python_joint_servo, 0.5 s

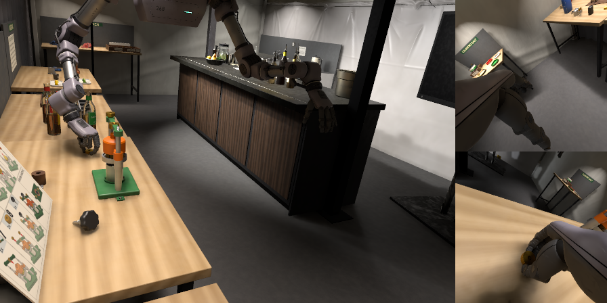R joints -37 33 95 76 -39 -78, 169 -367 15, 0 0 -100, 64 77 0, 23, tips 15 27 124, 22 66 125, 5 64 125, -11 40 65, -27 38 58. L joints 21 21 79 22 -64 -4, 592 424 231, 0 0 -100, -100 0 0, 96, tips 15 12 123, 26 -105 124, 5 -106 125, -16 -106 122, -40 -102 103. Torso joints 664. Base. Camera 1541 -477 548, -82 46 -35, 45 89 11
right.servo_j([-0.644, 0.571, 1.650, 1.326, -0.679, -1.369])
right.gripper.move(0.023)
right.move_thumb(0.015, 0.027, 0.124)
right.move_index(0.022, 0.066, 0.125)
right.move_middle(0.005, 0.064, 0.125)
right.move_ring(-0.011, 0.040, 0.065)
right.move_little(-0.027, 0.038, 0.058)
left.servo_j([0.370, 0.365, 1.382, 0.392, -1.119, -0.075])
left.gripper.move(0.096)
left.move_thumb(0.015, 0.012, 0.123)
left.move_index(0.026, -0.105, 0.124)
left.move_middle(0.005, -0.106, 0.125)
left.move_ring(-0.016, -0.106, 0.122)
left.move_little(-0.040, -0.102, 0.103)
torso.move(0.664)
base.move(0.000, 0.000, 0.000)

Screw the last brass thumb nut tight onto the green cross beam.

right.gripper.move(0.007)
right.move_thumb(0.017, 0.041, 0.120)
right.move_index(0.021, 0.059, 0.123)
right.move_middle(0.005, 0.056, 0.122)
right.move_ring(-0.011, 0.041, 0.059)
right.move_little(-0.027, 0.038, 0.055)
